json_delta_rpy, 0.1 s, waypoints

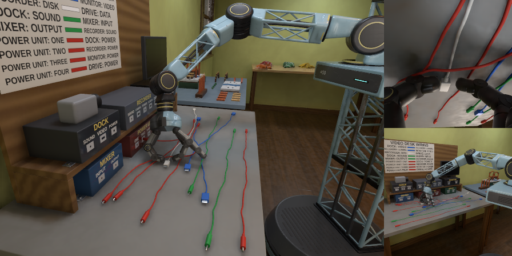R 829 128 10, -5 40 -91, -99 11 10, 24, tips 0 -25 158, 30 123 158, 0 22 160, -30 125 157. Camera 847 884 421, -12 -93 -35, -99 12 2

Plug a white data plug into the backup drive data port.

{"arm": {"position": {"x": 0.7, "y": 1.2, "z": -4.2}, "rotation": {"roll": 0.1, "pitch": 0.0, "yaw": -0.3}, "thumb": {"thumb_x": 0.0, "thumb_y": -0.2, "thumb_z": 0.1}, "index": {"index_x": 0.0, "index_y": 1.4, "index_z": -0.9}, "middle": {"middle_x": 0.0, "middle_y": 0.3, "middle_z": 0.1}, "ring": {"ring_x": 0.0, "ring_y": 0.9, "ring_z": -0.4}}}
